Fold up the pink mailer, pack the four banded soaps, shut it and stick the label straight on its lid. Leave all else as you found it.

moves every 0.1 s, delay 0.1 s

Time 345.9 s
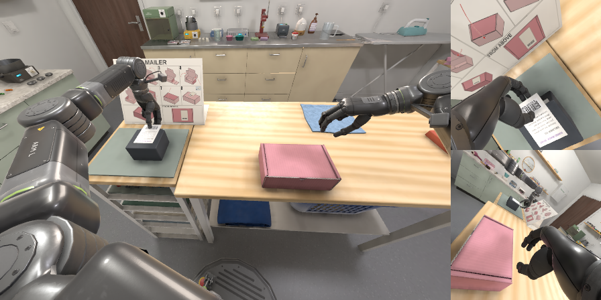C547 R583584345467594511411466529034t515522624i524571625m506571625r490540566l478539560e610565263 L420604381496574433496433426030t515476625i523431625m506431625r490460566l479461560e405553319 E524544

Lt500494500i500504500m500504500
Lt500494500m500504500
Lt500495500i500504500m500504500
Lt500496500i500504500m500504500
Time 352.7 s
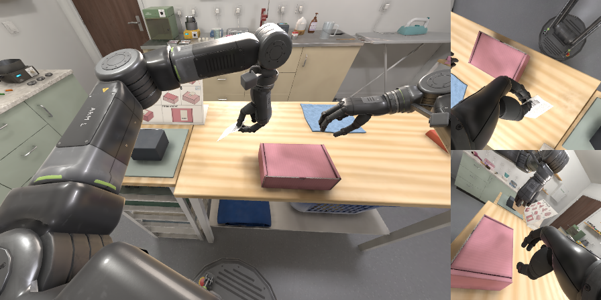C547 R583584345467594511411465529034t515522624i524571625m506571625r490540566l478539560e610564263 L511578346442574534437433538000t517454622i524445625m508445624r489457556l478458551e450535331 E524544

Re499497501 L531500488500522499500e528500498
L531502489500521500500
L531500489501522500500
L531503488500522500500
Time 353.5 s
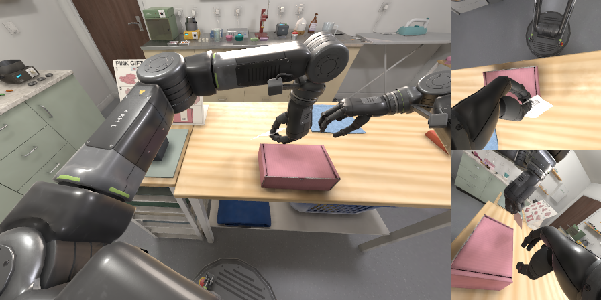C547 R583584345467594511411465529034t515522624i524571625m506571625r490540566l478539560e610564263 L537580340471575560467433567000t517454622i524445625m508445624r489457556l478458551e470536329 E524544

L531501489500522500500e525500491
L531501490501522499500e526498490
L530501490501522499500
L529500490500521499500
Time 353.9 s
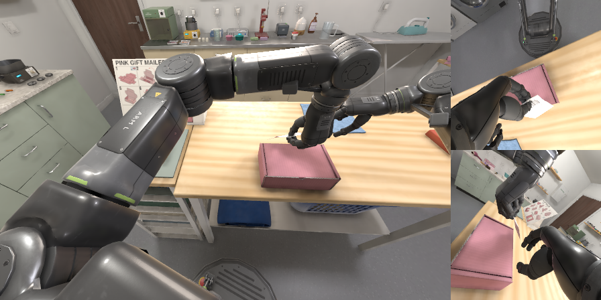C547 R583584345467594511411465529034t515522624i524571625m506571625r490540566l478539560e610564263 L550581336489574566488433573000t517454622i524445625m508445624r489457556l478458551e480536325 E524544

L523502492500517500500
L513500496500510500500
hold
hold
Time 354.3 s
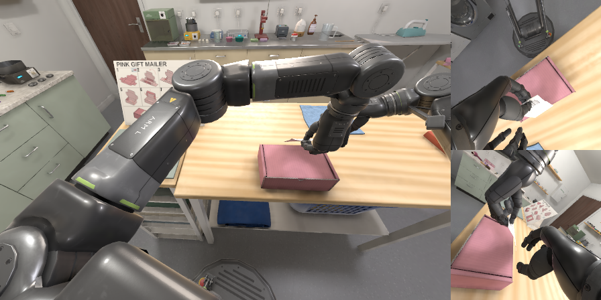C547 R583585346467594511411465529034t515522624i524571625m506571625r490540566l478539560e609564263 L560582334504574567504433574000t517454622i524445625m508445624r489457556l478458551e487538323 E524544

hold
hold
hold
L497499499
hold
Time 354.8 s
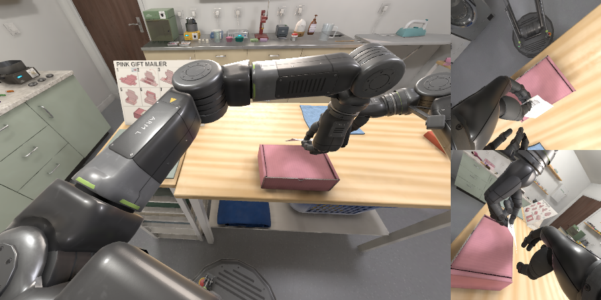C547 R583585346467594511411465529034t515522624i524571625m506571625r490540566l478539560e609564263 L560582334504574567504433574000t517454622i524445625m508445624r489457556l478458551e487538323 E524544

L496499500
hold
hold
hold
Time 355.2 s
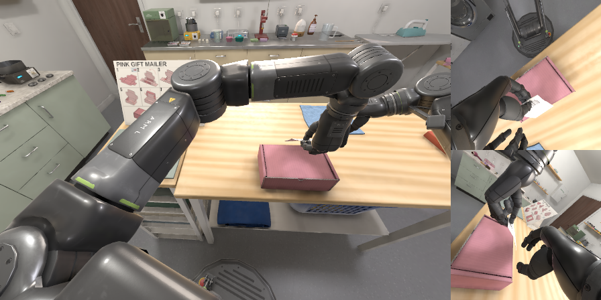C547 R583585346467594511411465529034t515522624i524571625m506571625r490540566l478539560e609564263 L559582334504574567504433574000t517454622i524445625m508445624r489457556l478458551e486538323 E524544

L498503496500501501500
L497507493500503501500
L496511491500504501500
L495512493500504500500
